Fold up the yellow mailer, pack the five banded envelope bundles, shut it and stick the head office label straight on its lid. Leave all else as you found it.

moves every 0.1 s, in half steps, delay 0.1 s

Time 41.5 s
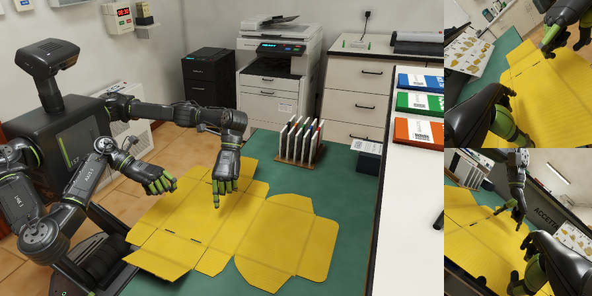C531 R452651432536592486586461466030t516516607i516579608m506543574r490540566l479539560e392636373 L496651431500600500530500595070t515511623i515396624m506456574r490459566l479461560e463623511

R493532568497512492500e564422555 L514526521500502500500
R497544540496508496500e541430535 L505530508
R501552518e517488519 L500528502
R503546508e505516512 L498528500
R502530504 L498526500
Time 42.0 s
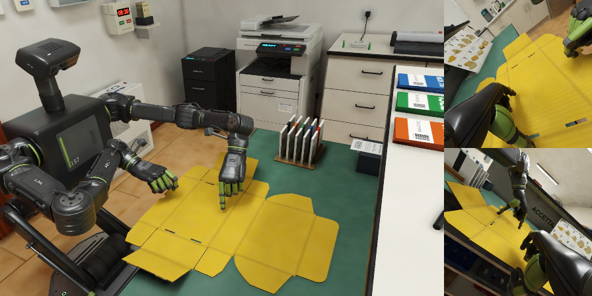C531 R451662444540590480580456460030t516516607i516579608m506543574r490540566l479539560e406627388 L499658436500600500531501595072t515512623i515394624m506456574r490459566l479461560e464626514

R500514504 L498520500
L498518500
L498520500t501499501
R500500498 Lt501498501
Li501500500
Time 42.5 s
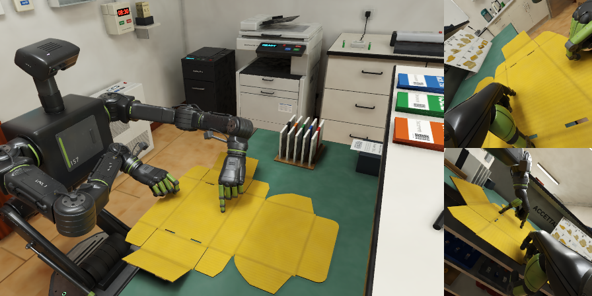C531 R452665445540590481581456460030t516516607i516579608m506543574r490540566l479539560e406629388 L499660435501600499531501595074t514514622i515394624m506456574r490459566l479461560e464628514

Lt502497501
hold
Lt502496501
R498498498
hold
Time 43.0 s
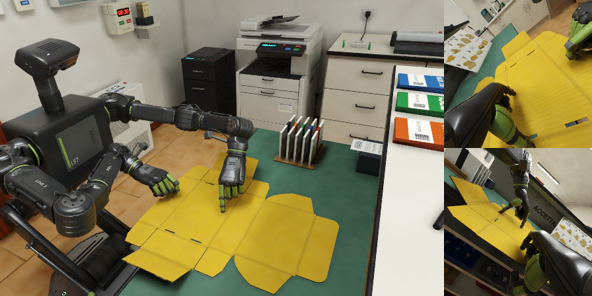C531 R452665445540590481581456460030t516516607i516579608m506543574r490540566l479539560e406630388 L499660436501600499531501595074t515514622i515394623m506456574r490459566l479461560e464628514

Lt502495502
Li501501501
Lt502494502
hold
R504500496 Li501501500
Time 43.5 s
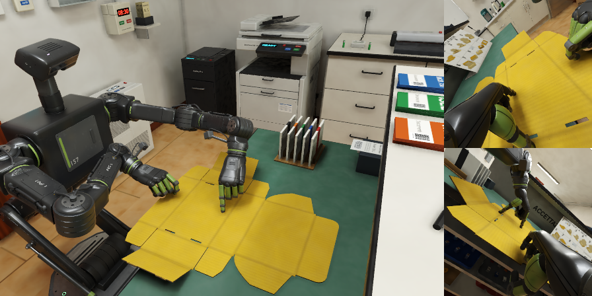C531 R452665445540590481581456460030t516516607i516579608m506543574r490540566l479539560e406630388 L499660436501600499531501595073t515513623i515394624m506456574r490459566l479461560e464628514

R515498491
R527498486
R535498483 Lt502493502
R533482485502500502500
R523456490505500508500 Li501499500
